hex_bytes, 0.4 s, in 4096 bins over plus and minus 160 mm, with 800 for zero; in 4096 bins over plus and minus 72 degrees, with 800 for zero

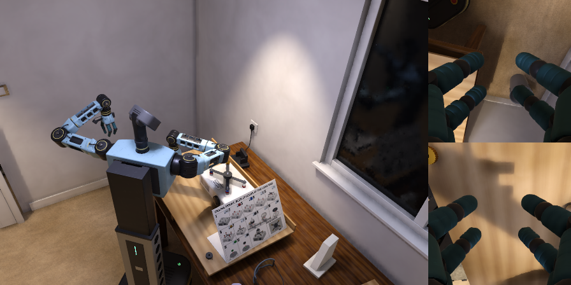R -210 1379 1587, 1 100 0, 92 -1 40, 39, tips 18 -28 131, 19 28 131, -19 27 131, -19 -27 131. L -617 1207 1692, 0 100 0, -70 0 71, 28, tips 19 22 131, 19 -22 131, -19 -21 131, -19 21 131. Base. Camera 1607, 2 60 80, 100 -3 0

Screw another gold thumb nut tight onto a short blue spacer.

9B9466A798007FD5FBA57800800800800800800800800800800800800802804801800800800BFF800800800800800800800800800800800800800800800
